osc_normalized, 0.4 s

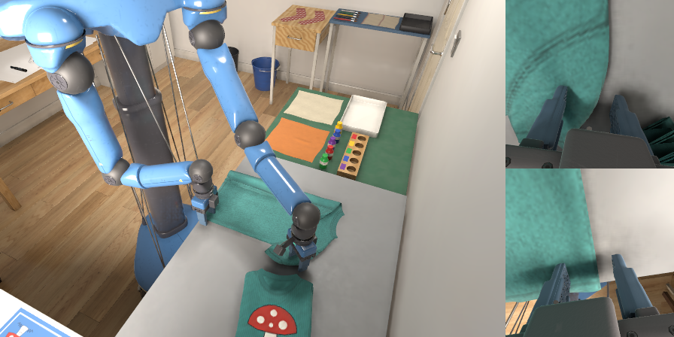R 342 -1 20, 0 0 -100, 47 -88 0, 49. L 674 132 20, 0 0 -100, 97 -24 0, 50. Base. Camera 1033 -341 958, -57 45 -68, 62 79 1

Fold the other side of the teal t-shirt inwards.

[0.001, 0.000, -0.026, 0.000, 0.000, 0.000, -0.05, 0.001, -0.001, -0.029, 0.000, 0.000, 0.000, -0.07, 0.000, 0.000, 0.000]
